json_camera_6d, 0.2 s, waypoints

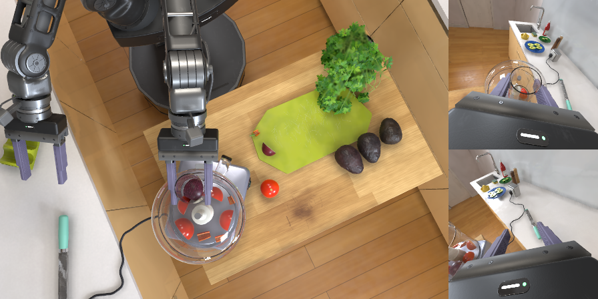R -399 57 843, -9 88 47, -99 -11 1, 70. L -67 97 775, 0 89 45, -100 -1 1, 57. Camera 1179, 0 -12 -99
{"right": {"position": [-0.399, 0.057, 0.843], "rotation": [-0.062, 0.468, -0.882, -0.994, -0.110, 0.011], "gripper": 0.070}, "left": {"position": [-0.067, 0.097, 0.775], "rotation": [-0.011, 0.451, -0.893, -1.000, -0.009, 0.007], "gripper": 0.057}}

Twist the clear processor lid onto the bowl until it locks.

{"right": {"position": [-0.399, 0.057, 0.843], "rotation": [-0.063, 0.470, -0.880, -0.994, -0.108, 0.014], "gripper": 0.070}, "left": {"position": [-0.067, 0.096, 0.774], "rotation": [-0.011, 0.446, -0.895, -1.000, -0.020, 0.003], "gripper": 0.047}}
